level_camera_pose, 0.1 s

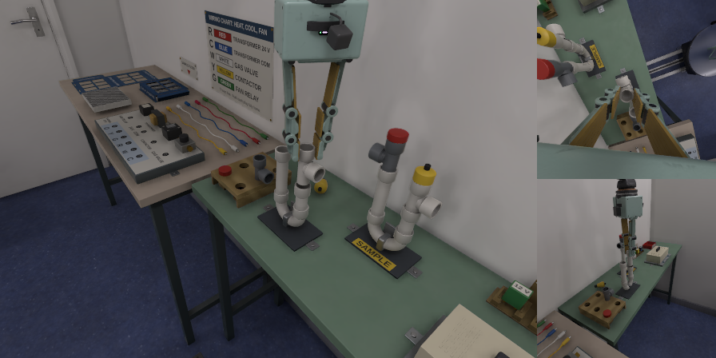R 73 287 515, 0 100 0, -99 0 -15, 32. Camera 517, 0 58 82, 100 -1 0
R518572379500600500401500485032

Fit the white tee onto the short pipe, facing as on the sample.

R518572379500600500401500485019
